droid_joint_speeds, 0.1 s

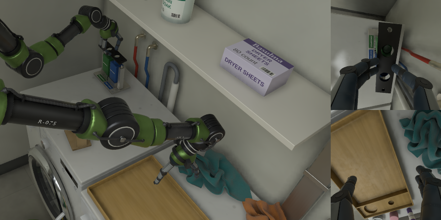R joints -5 55 20 3 -115 5, 661 -165 138, 0 0 -100, 100 0 0, 126, tips 0 -75 146, 12 74 147, -12 74 147. L joints 35 21 86 17 -57 159, 613 554 195, 21 7 -98, 93 29 22, 27, tips 0 21 144, 12 -23 146, -12 -23 146. Torso joints 776. Base. Camera 233 -753 1086, 36 65 -67, 92 -35 15

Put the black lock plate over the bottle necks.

[0.00, 0.00, -0.01, 0.00, 0.00, 0.00, 0.00, 0.000, 0.000, 0.000, 0.000, 0.000, 0.000, 0.000, 0.000, 0.000, 0.01, 0.02, -0.08, 0.02, 0.02, -0.02, 0.91, 0.000, 0.000, 0.000, 0.000, 0.000, 0.000, 0.000, 0.000, 0.000, 0.000, 0.000, 0.000, 0.00]
